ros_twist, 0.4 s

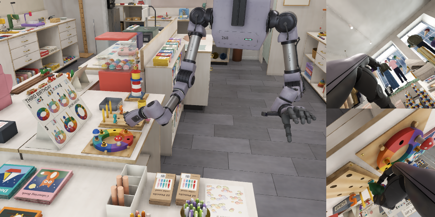R 420 -481 91, -63 -76 -13, 64 -43 -63, 15, tips 15 25 124, 22 65 125, 5 44 67, -12 42 60, -27 38 54. L 602 333 269, 84 29 -45, -42 -16 -89, 96, tips 15 12 123, 26 -105 124, 5 -106 125, -16 -106 122, -40 -102 103. Base. Camera 1654 290 779, -83 -38 -41, -42 91 -1

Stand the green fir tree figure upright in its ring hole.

right_twist: {linear: {x: 0.011, y: -0.020, z: 0.020}, angular: {x: 0.08, y: 0.62, z: 0.35}}
right_gripper: {position: 0.000}
right_thumb: {thumb_x: 0.000, thumb_y: 0.000, thumb_z: 0.000}
right_index: {index_x: 0.000, index_y: 0.000, index_z: 0.000}
right_middle: {middle_x: 0.000, middle_y: 0.000, middle_z: 0.000}
right_ring: {ring_x: 0.000, ring_y: 0.000, ring_z: 0.000}
right_little: {little_x: 0.000, little_y: 0.000, little_z: 0.000}
left_twist: {linear: {x: 0.000, y: 0.000, z: 0.000}, angular: {x: 0.00, y: 0.00, z: 0.00}}
left_gripper: {position: 0.096}
left_thumb: {thumb_x: 0.000, thumb_y: 0.000, thumb_z: 0.000}
left_index: {index_x: 0.000, index_y: 0.000, index_z: 0.000}
left_middle: {middle_x: 0.000, middle_y: 0.000, middle_z: 0.000}
left_ring: {ring_x: 0.000, ring_y: 0.000, ring_z: 0.000}
left_little: {little_x: 0.000, little_y: 0.000, little_z: 0.000}
cmd_vel: {linear: {x: 0.000, y: 0.000}, angular: {z: 0.000}}
